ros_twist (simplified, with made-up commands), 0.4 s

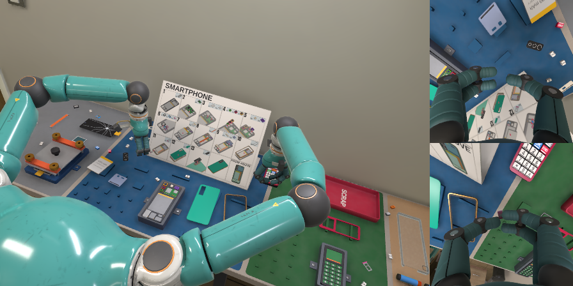R 576 -374 97, 1 1 -100, 53 -85 0, 1, tips 0 -10 129, 12 9 131, -12 7 129. L 518 86 109, -1 2 -100, 72 70 1, 14, tips 0 16 129, 12 -15 131, -12 -15 130. Base. Camera -203 -389 881, 73 21 -65, 35 -93 9

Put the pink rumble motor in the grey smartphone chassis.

right_twist: {linear: {x: 0.000, y: 0.000, z: 0.000}, angular: {x: 0.00, y: 0.00, z: 0.00}}
right_gripper: {position: 0.000}
right_thumb: {thumb_x: 0.000, thumb_y: 0.000, thumb_z: 0.000}
right_index: {index_x: 0.000, index_y: 0.000, index_z: 0.000}
right_middle: {middle_x: 0.000, middle_y: 0.000, middle_z: 0.000}
left_twist: {linear: {x: 0.000, y: 0.000, z: 0.000}, angular: {x: 0.00, y: 0.00, z: 0.00}}
left_gripper: {position: 0.014}
left_thumb: {thumb_x: 0.000, thumb_y: 0.000, thumb_z: 0.000}
left_index: {index_x: 0.000, index_y: 0.000, index_z: 0.000}
left_middle: {middle_x: 0.000, middle_y: 0.000, middle_z: 0.000}
cmd_vel: {linear: {x: -0.017, y: 0.100}, angular: {z: -0.171}}
